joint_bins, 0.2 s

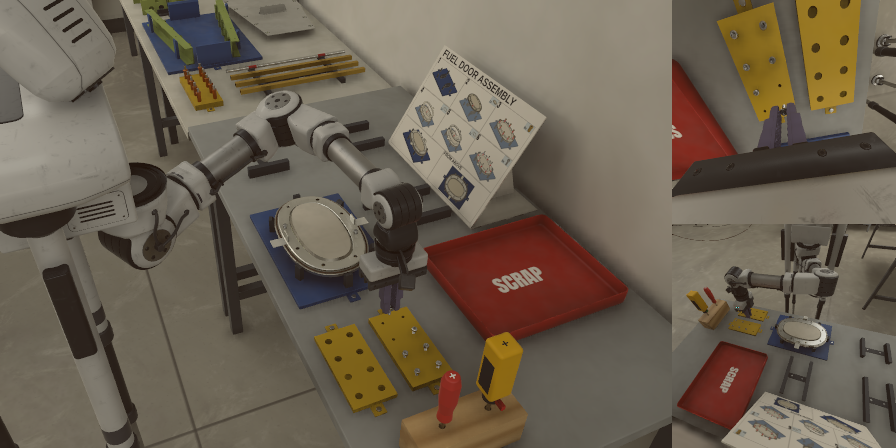R joints -27 105 85 111 75 90 6, 631 -233 945, 1 0 -100, -100 2 -1, 10. Torso joints 586. Base. Camera 191 -951 1788, 33 71 -62, 91 -41 1

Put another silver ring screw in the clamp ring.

104 129 119 147 124 130 132 14 128 128 128 128
